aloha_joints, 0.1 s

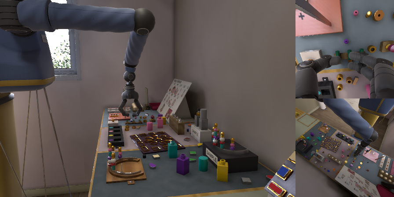R joints 90 11 -116 104 -66 -7 -164, 632 69 48, 0 -1 -100, 97 -25 0, 19, tips 0 -21 159, 15 20 160, -15 20 160. Torso joints 804. Camera 384 -1392 393, 24 96 -15, 97 -24 -1
[1.567, 0.194, -2.019, 1.813, -1.150, -0.114, -2.867, 0.12, 0.000, -0.021, 0.159, 0.015, 0.020, 0.160, -0.015, 0.020, 0.160, 0.804]

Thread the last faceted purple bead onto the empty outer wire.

[1.553, 0.135, -2.022, 1.744, -1.129, -0.105, -2.968, 0.12, 0.000, -0.021, 0.158, 0.015, 0.020, 0.160, -0.015, 0.020, 0.160, 0.804]
